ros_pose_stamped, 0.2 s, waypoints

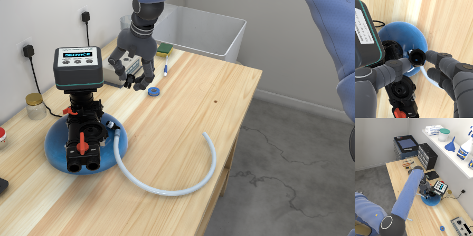R 461 -817 301, 12 -29 -95, -78 56 -27, 25, tips 0 -16 175, 15 27 183, -15 35 178. Camera 720 61 869, -35 -71 -62, -92 39 7
pose: {position: {x: 0.4607, y: -0.8168, z: 0.3014}, orientation: {x: 0.440, y: -0.884, z: 0.159, w: 0.011}}
gripper: {position: 0.0247}
thumb: {thumb_x: 0.0000, thumb_y: -0.0162, thumb_z: 0.1753}
index: {index_x: 0.0152, index_y: 0.0275, index_z: 0.1832}
middle: {middle_x: -0.0152, middle_y: 0.0346, middle_z: 0.1780}

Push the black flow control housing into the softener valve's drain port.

pose: {position: {x: 0.4831, y: -0.8155, z: 0.3014}, orientation: {x: 0.443, y: -0.882, z: 0.160, w: 0.014}}
gripper: {position: 0.0104}
thumb: {thumb_x: 0.0000, thumb_y: -0.0042, thumb_z: 0.1703}
index: {index_x: 0.0152, index_y: 0.0089, index_z: 0.1779}
middle: {middle_x: -0.0152, middle_y: 0.0349, middle_z: 0.1784}
